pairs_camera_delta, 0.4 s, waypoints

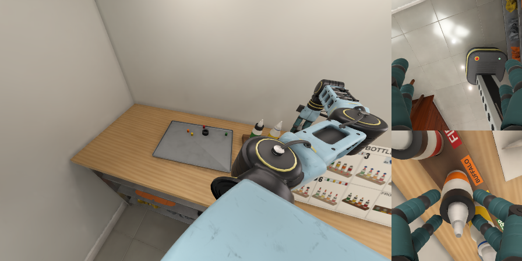R 530 -8 677, 0 72 70, -66 52 -54, 38, tips 19 -27 131, 19 27 131, -19 27 131, -19 -27 131. L -527 347 162, 0 72 70, 58 -57 58, 112, tips 19 66 131, 19 -66 131, -19 -66 131, -19 66 131. Base. Head -54 44. Camera 626, 0 -72 -70

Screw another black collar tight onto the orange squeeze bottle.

R: position x=+0 y=+0 z=+0 rotation rx=+0.0 ry=-0.1 rz=-0.2 grip=-10 thumb thumb_x=+0 thumb_y=+5 thumb_z=+0 index index_x=+0 index_y=-5 index_z=+0 middle middle_x=+0 middle_y=-5 middle_z=+0 ring ring_x=+0 ring_y=+5 ring_z=+0 | L: position x=+0 y=+0 z=+0 rotation rx=+0.0 ry=+0.1 rz=-0.1 | base forward=+0 left=+0 turn_left=+0.0 | head pan=+0.2 tilt=+0.0
